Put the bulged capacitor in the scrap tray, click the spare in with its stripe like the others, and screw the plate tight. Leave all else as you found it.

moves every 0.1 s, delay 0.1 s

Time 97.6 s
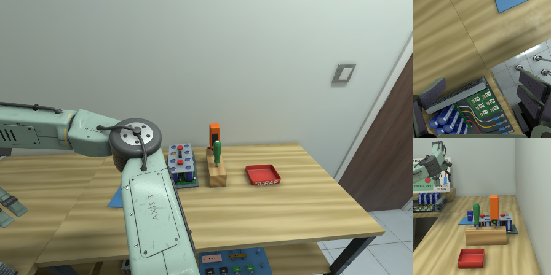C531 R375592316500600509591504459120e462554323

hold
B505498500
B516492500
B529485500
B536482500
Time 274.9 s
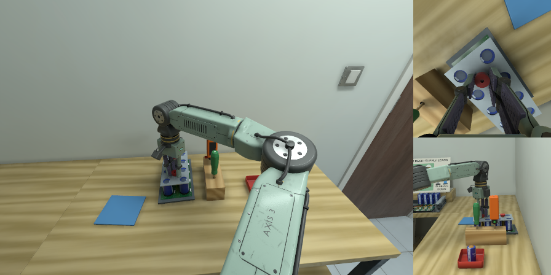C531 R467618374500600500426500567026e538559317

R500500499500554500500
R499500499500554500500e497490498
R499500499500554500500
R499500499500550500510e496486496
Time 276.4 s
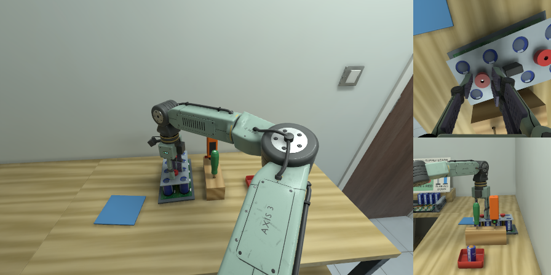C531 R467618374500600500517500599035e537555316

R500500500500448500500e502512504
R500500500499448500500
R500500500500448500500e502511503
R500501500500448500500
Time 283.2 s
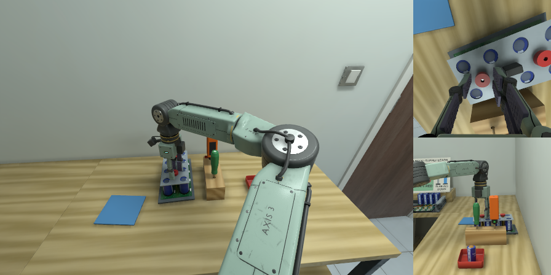C531 R467617374500600500524500597040e537555316

R500470499507493501500e508496493
R500465499514486502500e519506491
R501469499520483501500e525510487
R502477499523483501500
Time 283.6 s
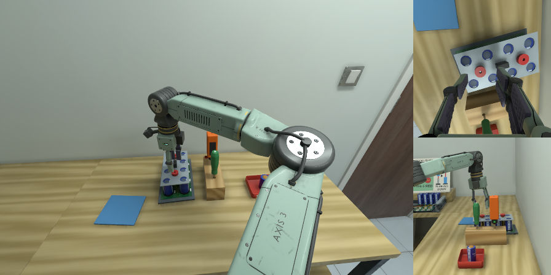C531 R467602373497598519507481598061e544555312

R501483499524483500500
R501484499525483498500
R501486499526484497500e524515484
R501485498526486496500e523519486
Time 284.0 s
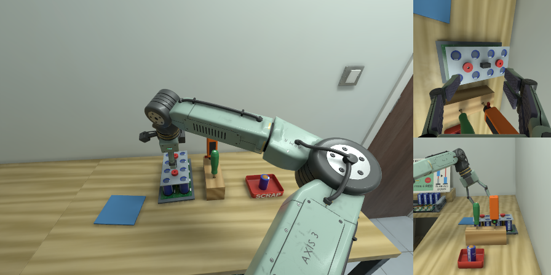C531 R468596373491587549486451586080e552555304

R501485498525487495500e520511483
R501486498524488494500
R500491499515493496500
R500497500505498498500
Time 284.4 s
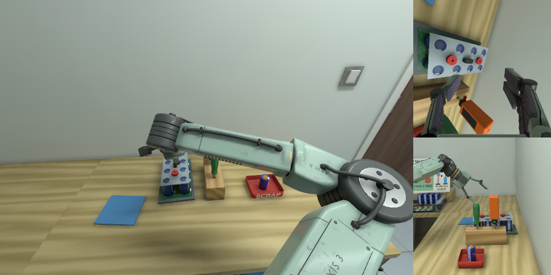C531 R468590372486565574467426559080e561561297

hold
hold
hold
hold
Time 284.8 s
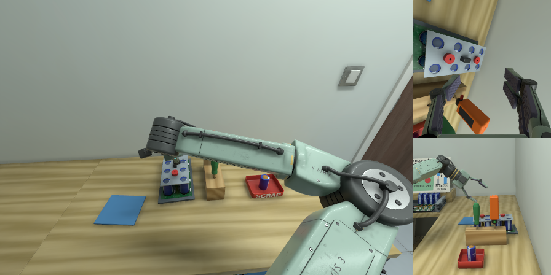C531 R468589372486564575466426557080e561561296

hold
hold
hold
hold
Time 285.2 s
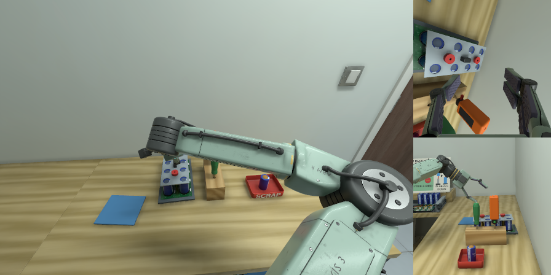C531 R468589372486564575466426557080e561561296

hold
hold
hold
hold
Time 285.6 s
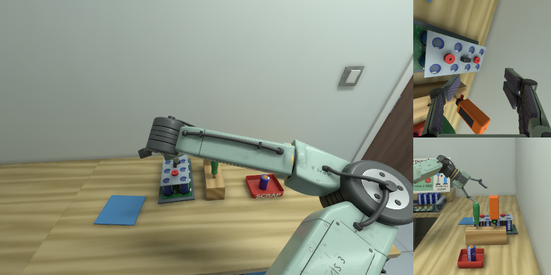C531 R468589372486564575466426557080e561561296

done
